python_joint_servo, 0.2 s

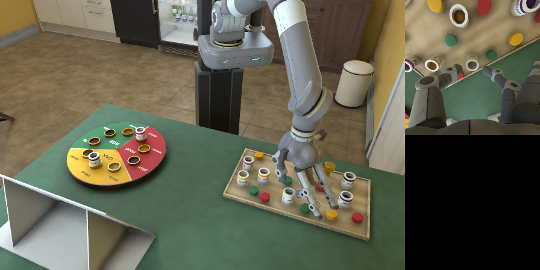R joints -8 54 -9 71 -8 65 -42, 742 28 87, 0 0 -100, 93 37 0, 45, tips 0 -35 176, 30 125 157, 0 33 178, -30 124 157. Torso joints 821. Base. Camera 1351 -338 769, -78 14 -60, 18 98 -1
arm.servo_j([-0.136, 0.944, -0.164, 1.236, -0.148, 1.138, -0.738])
arm.gripper.move(0.045)
arm.move_thumb(0.000, -0.035, 0.176)
arm.move_index(0.030, 0.125, 0.157)
arm.move_middle(0.000, 0.033, 0.178)
arm.move_ring(-0.030, 0.124, 0.157)
torso.move(0.821)
base.move(0.000, 0.000, 0.000)

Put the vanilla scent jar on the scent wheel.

arm.servo_j([-0.135, 0.958, -0.162, 1.235, -0.143, 1.122, -0.733])
arm.gripper.move(0.046)
arm.move_thumb(0.000, -0.036, 0.176)
